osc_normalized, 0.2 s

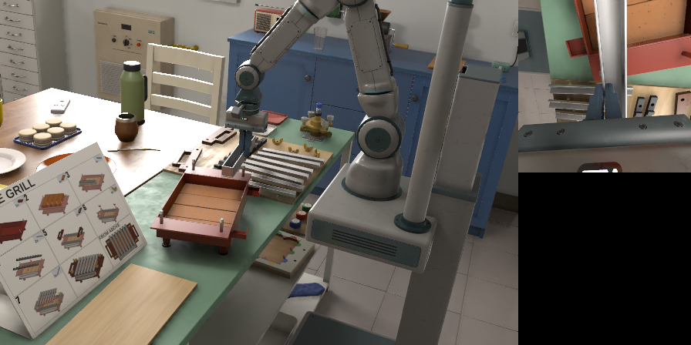R 421 53 160, 0 0 -100, 99 17 0, 3. Base. Camera -164 1429 802, 33 -84 -43, -92 -39 7

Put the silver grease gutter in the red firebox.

[-0.170, 0.247, 0.004, -0.009, -0.004, 0.051, 1.00, 0.000, 0.000, 0.000]
